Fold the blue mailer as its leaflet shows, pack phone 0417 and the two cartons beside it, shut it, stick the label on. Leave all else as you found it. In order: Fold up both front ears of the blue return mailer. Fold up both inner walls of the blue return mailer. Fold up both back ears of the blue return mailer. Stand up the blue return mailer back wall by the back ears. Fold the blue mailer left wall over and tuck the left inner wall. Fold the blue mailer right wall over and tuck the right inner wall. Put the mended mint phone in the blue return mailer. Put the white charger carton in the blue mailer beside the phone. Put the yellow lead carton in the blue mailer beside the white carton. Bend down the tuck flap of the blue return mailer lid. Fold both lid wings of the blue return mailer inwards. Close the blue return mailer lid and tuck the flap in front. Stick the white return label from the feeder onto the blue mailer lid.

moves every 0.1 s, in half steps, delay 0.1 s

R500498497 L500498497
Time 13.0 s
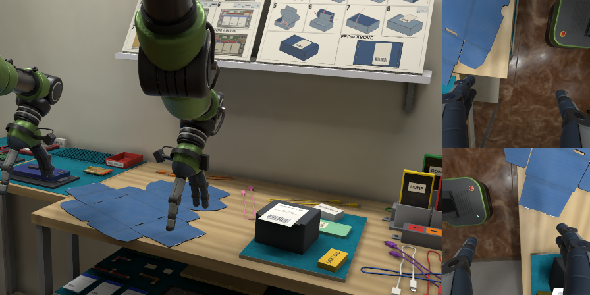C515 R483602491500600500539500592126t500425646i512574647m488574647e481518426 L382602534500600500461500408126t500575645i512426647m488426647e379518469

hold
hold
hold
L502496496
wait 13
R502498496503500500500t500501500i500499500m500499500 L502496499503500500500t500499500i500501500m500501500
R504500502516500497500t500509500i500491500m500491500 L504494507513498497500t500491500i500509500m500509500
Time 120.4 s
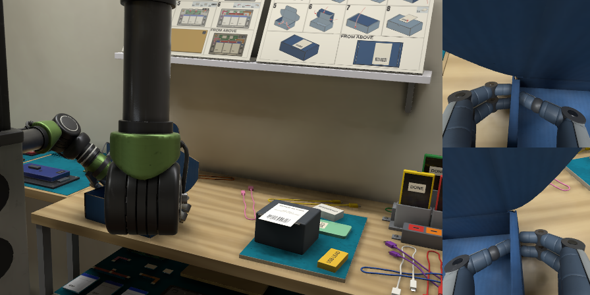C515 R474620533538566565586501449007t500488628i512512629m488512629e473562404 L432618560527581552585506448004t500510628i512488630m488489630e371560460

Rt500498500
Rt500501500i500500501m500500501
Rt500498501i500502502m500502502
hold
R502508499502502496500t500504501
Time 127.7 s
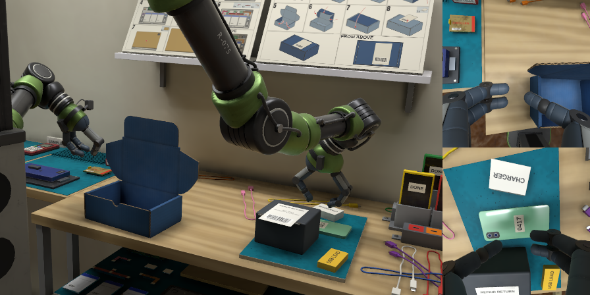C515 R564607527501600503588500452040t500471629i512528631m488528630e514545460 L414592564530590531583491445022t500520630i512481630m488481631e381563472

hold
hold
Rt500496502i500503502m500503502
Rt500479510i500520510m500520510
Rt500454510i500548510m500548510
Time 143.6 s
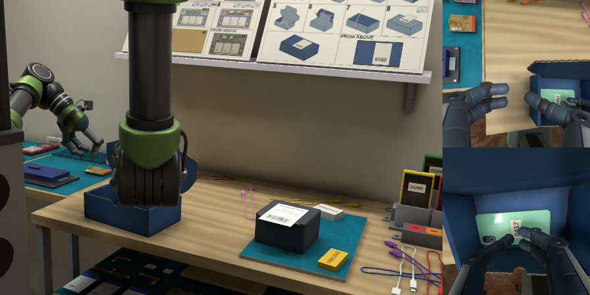C515 R444612534495599510586509450013t500484646i512515647m488514647e470564434 L413592564530590531583491445022t500520630i512481630m488481631e381563473

R567452453497506484500t500472500i500529500m500529500
R596470440504504489500t500472500i500529500m500529500
R610480433508504491500t500475499i500526499m500526499
R616484431511502491500i500517499m500517499
R618486429511504491500
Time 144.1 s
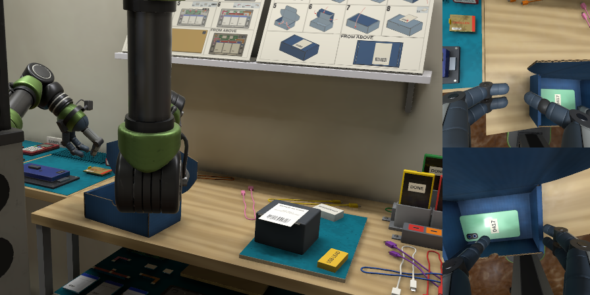C515 R458602525505599509584500447095t500443646i512555647m488556647e472564425 L413592564530590531583491445022t500520630i512481630m488481631e381563473

R616486431511502491500
R618486432511504491500
R617486438511504491500
R618488445511504491500
R617490463509504492500
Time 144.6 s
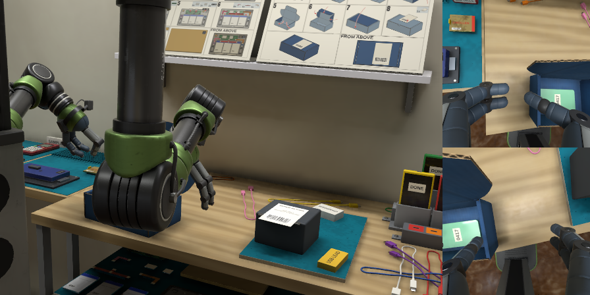C515 R483599511511598518583500445112t500435645i512564647m488564647e468563411 L413592564530590531583491445022t500520630i512481630m488481631e381563473

R617492485508506494500
R617494513503508495500
R617496536502508496500
R620498555500510497500
R619500563500510497500
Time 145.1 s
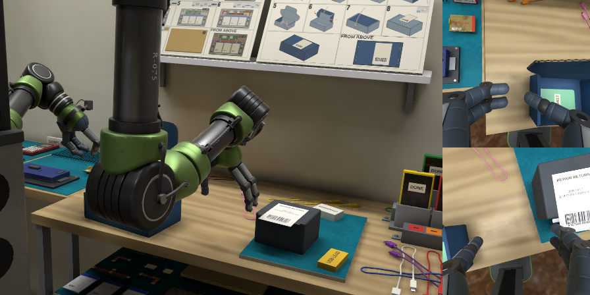C515 R506598508515596522581500442112t500435645i512564647m488564647e468564416 L413592564530590531583491445022t500520630i512481630m488481631e381563473

R617498567502510499500
R617498567500510500500
R616498566500510500500
R617502567499510498500
R617506567500508497500
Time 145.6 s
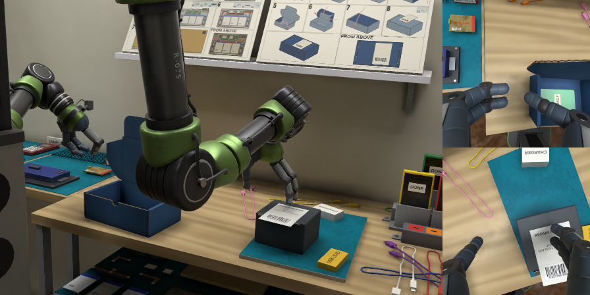C515 R533598523517596521576500435112t500435645i512564647m488564647e483563436 L414592564530590531583491445022t500520630i512481630m488481631e381563473

R617508567502508499500
R616510566502508499500
R614512567502508499500
R614514567500508497500
R603512560
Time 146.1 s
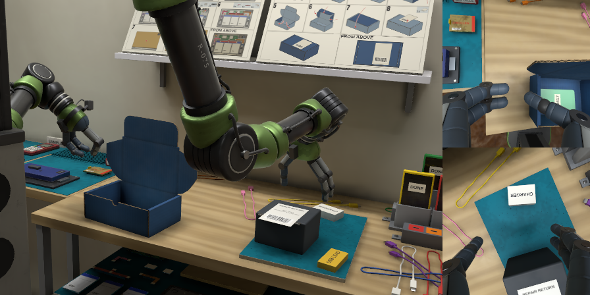C515 R558600537518596519572500431112t500435645i512564647m488564647e501554453 L414592564530590531583491445022t500520630i512481630m488481631e381563472

R570506538
R532502517502502499500
hold
hold
hold
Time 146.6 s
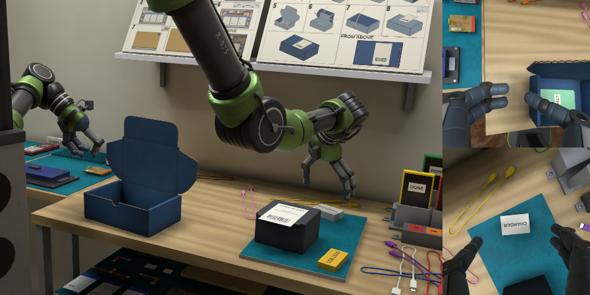C515 R572602546519596519571500429112t500435645i512564647m488564647e512545462 L414592564530590531583491445022t500520630i512481630m488481631e381563472

R504528505t500502500i500498500m500498500
R510558512500498500500t500511500i500490500m500490500
R514578517t500513500i500488500m500488500
R513576515t500512500i500488500m500488500
R508564509t500504500i500497500m500497500
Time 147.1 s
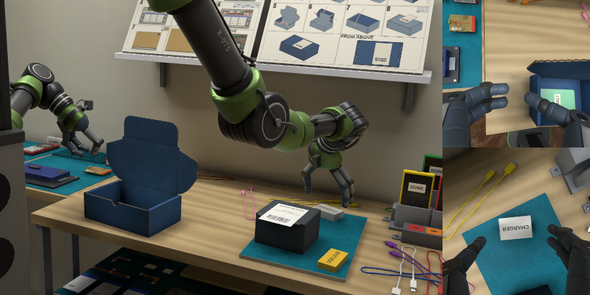C515 R574610547519596519571500430096t500444645i512556647m488556647e514543464 L414592564530590531583491445022t500520630i512481630m488481631e381563472

R503548503t500503500i500497500m500497500
R499528498t500504500i500497500m500497500
Rt500510500i500492500m500492500
Rt500500501i500499500m500498500
Rt500497500
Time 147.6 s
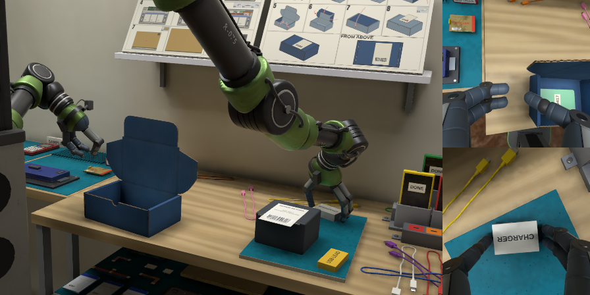C515 R575619549520596519571500430080t500452645i512549647m488550646e518538468 L414592564530590531583491445022t500520630i512481630m488481631e381563472

Rt500495500
Ri500501500
Rt500504500i500495500m500494501
hold
Rt500505500i500495500m500494500
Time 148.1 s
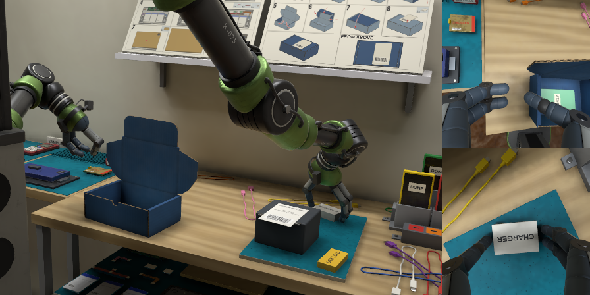C515 R575619549520596519571499430080t500452646i512547647m488550646e518538468 L414592564530590531583491445022t500520630i512481630m488481631e381563472

Rt500505500i500495500
Rt500505500i500495500
Rt500505500i500495500m500494500
Rt500500499i500495500
Rt500499500i500500499
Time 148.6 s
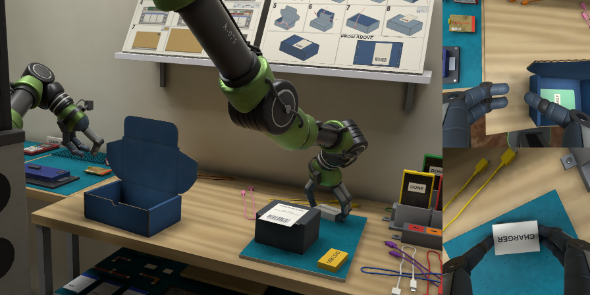C515 R575619549520596519571499430071t500457646i512542647m488549646e518538468 L414592564530590531583491445022t500520630i512481630m488481631e381563472

Ri500501500m500494501
Ri500501500
hold
Rt500503500i500497500m500496501
Rt500507500i500494500m500494501
Rt500508499i500493499m500492500
Rm500491500
Rt500507499i500492499m500490500
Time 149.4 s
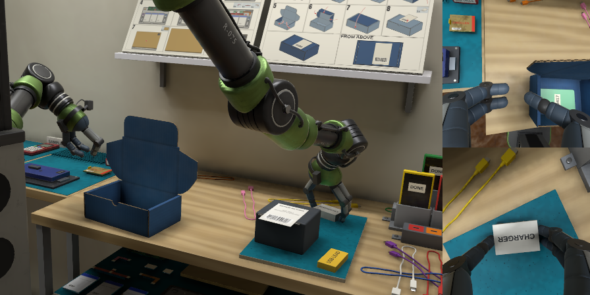C515 R575619549520596519571499430070t500459646i512542647m488549647e518538468 L414592564530590531583491445022t500520630i512481630m488481631e381563472

Ri500490499m500490500
hold
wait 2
R494490499
R493474498
R491450495t500508499i500488499m500497500
